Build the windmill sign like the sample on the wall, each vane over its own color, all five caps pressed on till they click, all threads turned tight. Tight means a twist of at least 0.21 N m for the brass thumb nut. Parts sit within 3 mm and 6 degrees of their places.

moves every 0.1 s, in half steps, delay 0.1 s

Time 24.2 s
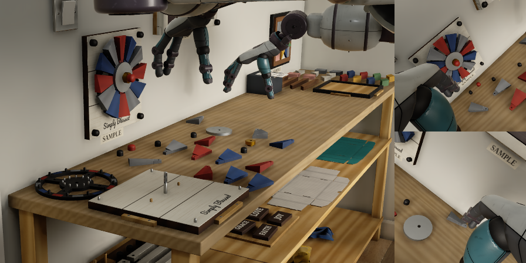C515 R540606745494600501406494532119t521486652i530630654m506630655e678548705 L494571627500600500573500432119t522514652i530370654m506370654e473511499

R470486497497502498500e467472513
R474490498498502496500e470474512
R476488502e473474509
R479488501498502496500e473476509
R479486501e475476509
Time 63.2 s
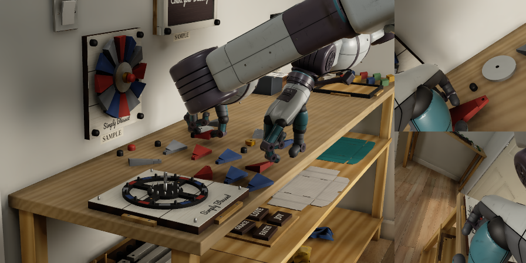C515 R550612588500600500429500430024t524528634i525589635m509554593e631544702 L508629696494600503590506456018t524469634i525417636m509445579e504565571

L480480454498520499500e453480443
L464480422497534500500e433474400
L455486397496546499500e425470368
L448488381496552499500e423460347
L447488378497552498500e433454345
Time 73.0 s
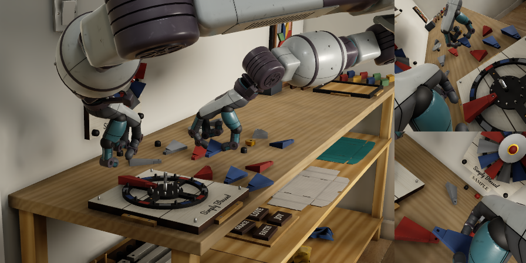C515 R511625644502600504405500530018t524531634i526583635m509555579e633558697 L457615588494600503461500408025t524474634i525410635m509446592e484521465

R423478407506448505500e413478478 L395486434498462493500e511490476
R423478407506448505500e414474474 L413488446499468494500e509492482
R423478410505448506500e414472471 L438492459500478497500
R423480407504448505500e414470467 L467498477498488499500
R424482411504450505500e414470464
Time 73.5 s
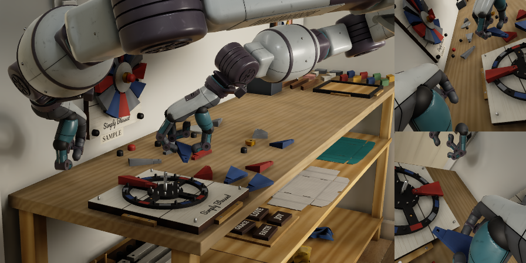C515 R492620621495599510401496485018t524531634i526583635m509555579e611552691 L434612572500600501489501401025t524474634i525410635m509446592e486519460

R426490415502452507500e419470460 L497498500
R436506425502458507500e429480458 L500502500
R453522446501470506500
R473534469499482504500
R491530488499492502500
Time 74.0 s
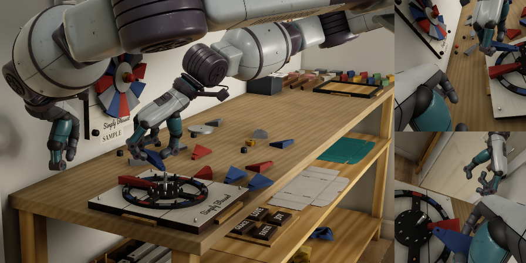C515 R474619601487599510414494449018t524531634i526583635m509555579e591545681 L432612571500600500491500400025t524474634i525410635m509446592e486518460

hold
hold
hold
R497506500500496500500
R494508501498494499500
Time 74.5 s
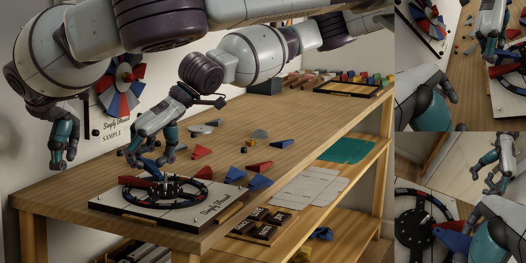C515 R473623599486599509416493446018t524531634i526583635m509555579e590547679 L432612571500600500491500400025t524474634i525410635m509446592e486518460

R496510499
R498506499
R501504498
hold
hold
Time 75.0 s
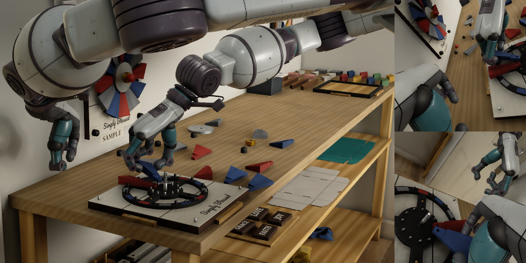C515 R472624599486599508417493444018t524531634i526583635m509555579e590547679 L432612571500600500491500400025t524474634i525410635m509446592e486518460

hold
R499504502
hold
R500506500
R500504500
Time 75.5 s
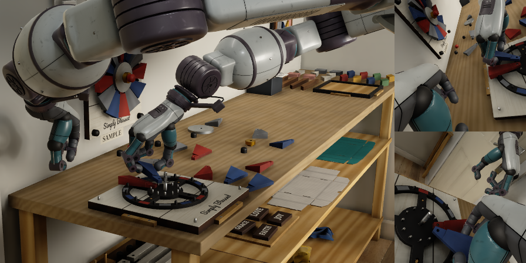C515 R472625599486599508417493444018t524531634i526583635m509555579e590547679 L432612571500600500491500400025t524474634i525410635m509446592e486518460

R500506500
R500506500
hold
hold
hold
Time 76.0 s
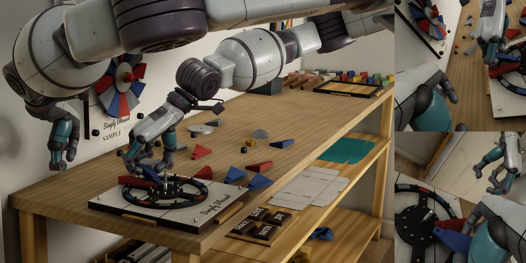C515 R472626599486599508417493444018t524531634i526583635m509555579e590548678 L432612571500600500491500400025t524474634i525410635m509446592e486518460

R500500500t501519492i503482493m500501499
R500504500t501515494i502486495
Rt500505498i501495498m500500501
Rt500499500i500500499m500499501
Ri500501499
Rt500498500
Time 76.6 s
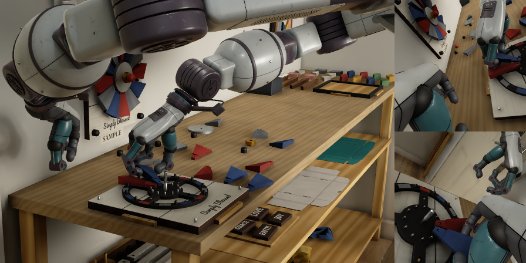C515 R472627599486599508417493444018t524531634i525583636m509555579e590548678 L432612571500600500491500400025t524474634i525410635m509446592e486518460

Ri500502500
Rt500497500i499504500m500500503
Rt500496499i499506500m500500507
Rt500498499m500500507
Rm500500508
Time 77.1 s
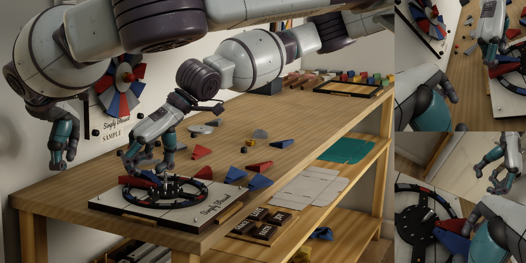C515 R472627599486599508417493444024t524527634i525588635m509555583e590548678 L432612571500600500491500400025t524474634i525410635m509446592e486518460

R500496500m500500506
R500482500m500500505
R502464504 L502500504t500501500i500498500
R508452519500506500500e510470523 L512504527502496501500t500502500
R518454542498514499500 L524512557502494501500
